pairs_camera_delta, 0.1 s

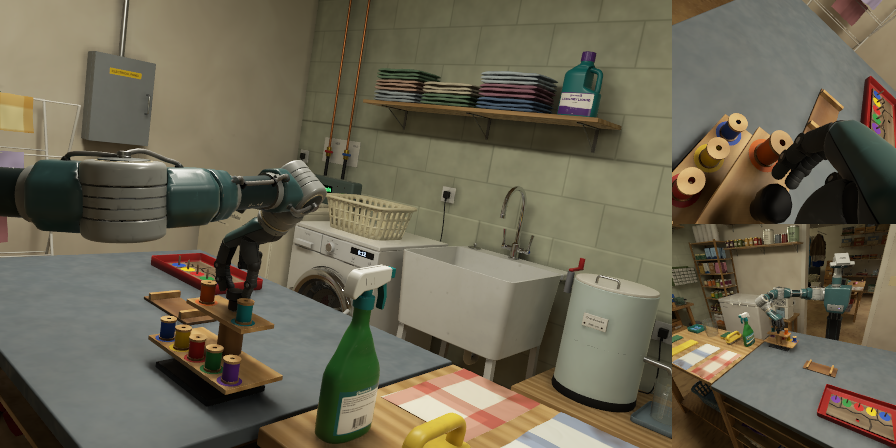R -176 112 1011, -14 98 14, -74 -20 64, 38, tips 15 21 125, 24 74 125, 7 73 125, -10 40 66, -21 39 59. Base. Camera 454, 15 -98 -15

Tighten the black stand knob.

position x=+0 y=+1 z=+1 rotation rx=+3.7 ry=-28.0 rz=-4.1 grip=+1 thumb thumb_x=+0 thumb_y=+0 thumb_z=+0 middle middle_x=+0 middle_y=+0 middle_z=+0 ring ring_x=+0 ring_y=+0 ring_z=+0 little little_x=-1 little_y=+0 little_z=+0 | base forward=+0 left=+0 turn_left=+0.0
